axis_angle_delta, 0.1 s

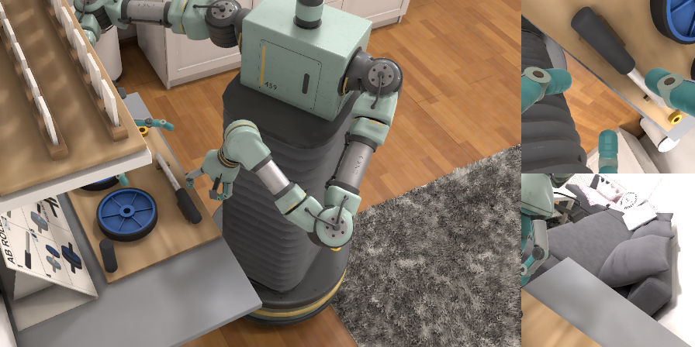R 452 -234 1020, 21 97 -8, 98 -21 -2, 142, tips 0 -100 134, 86 50 135, -86 50 135. L 359 -110 885, 1 -41 -91, 74 -61 28, 65, tips 0 41 147, 35 -21 147, -35 -20 147. Base. Camera 1140 375 2026, -59 -25 -76, -48 87 8

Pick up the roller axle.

right position: 0.0 0.0 0.0; thumb: 0.0 0.0 0.0; index: 0.0 0.0 0.0; middle: 0.0 0.0 0.0
left position: 0.1 -1.4 -2.6; rotation: 0.54 0.29 0.79 9.5; gripper: 6.6; thumb: 0.0 0.0 0.0; index: 0.0 0.0 0.0; middle: 0.0 0.0 0.0
base: 0.0 0.0 0.0
